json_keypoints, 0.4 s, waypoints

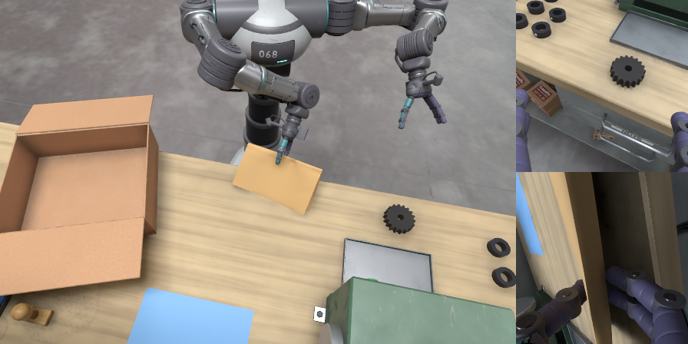R 360 -4 56, 69 -38 -61, -53 30 -79, 8, tips 0 -11 96, 8 8 97, -8 8 97. L 354 319 171, 82 7 -58, 9 -100 0, 83, tips 0 49 96, 8 -50 97, -8 -50 97. Camera 794 -112 743, -51 6 -86, 9 100 2
{"right": {"points": [276.6, 42.3, 129.7, 367.1, -7.9, 67.2, 352.0, 0.6, 44.9], "thumb": [0.0, -11.4, 96.2], "index": [7.6, 8.0, 96.8], "middle": [-7.6, 8.2, 96.8]}, "left": {"points": [255.9, 311.0, 240.4, 358.1, 268.0, 171.4, 349.3, 370.8, 171.4], "thumb": [0.0, 49.4, 96.3], "index": [7.6, -49.6, 97.3], "middle": [-7.6, -49.7, 96.9]}}

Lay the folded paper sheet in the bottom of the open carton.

{"right": {"points": [277.3, 41.6, 134.3, 365.5, -7.4, 68.6, 354.8, -1.4, 52.8], "thumb": [0.0, 1.3, 91.0], "index": [7.6, -2.1, 92.6], "middle": [-7.6, -2.1, 92.7]}, "left": {"thumb": [0.0, 49.1, 96.6], "index": [7.6, -48.6, 97.2], "middle": [-7.6, -49.6, 97.0]}}
